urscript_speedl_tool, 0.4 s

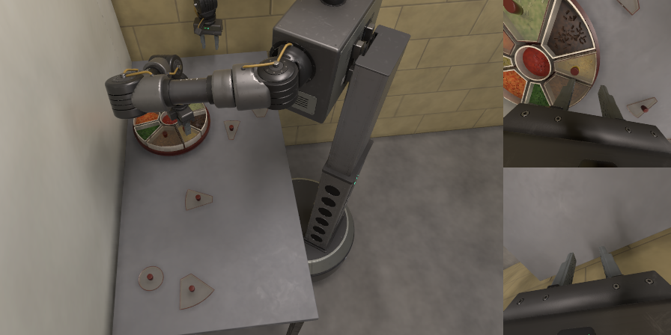R -180 1132 1349, 0 100 0, -99 0 12, 44. L -251 1134 912, -1 100 0, 57 1 -82, 44. Base. Camera 1257, 0 84 54, 100 0 0

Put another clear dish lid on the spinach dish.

speedl(in_tool([0.000, 0.000, 0.000, 0.00, 0.00, 0.00]), a=5) # right
rq_move(152) # right
speedl(in_tool([-0.100, 0.241, 0.005, 0.00, 0.01, -0.39]), a=5) # left
rq_move(166) # left
set_base([0.000, 0.000, 0.000])
